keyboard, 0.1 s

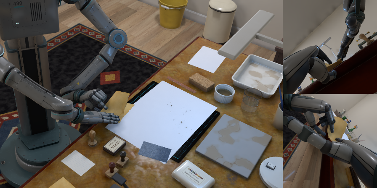R -107 1129 1102, 25 97 -7, 79 -16 59, 93, tips 123 8 34, 27 141 91, 4 150 97, -17 141 93, -39 120 81. L -84 1096 1206, 77 31 -55, -27 95 17, 9, tips 15 -25 122, 16 -63 122, 7 -37 87, -9 -31 78, -18 -32 70. Camera 1104, 4 64 77, 100 -7 0

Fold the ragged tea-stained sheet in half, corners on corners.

L> x1 thumb 0 -2 0
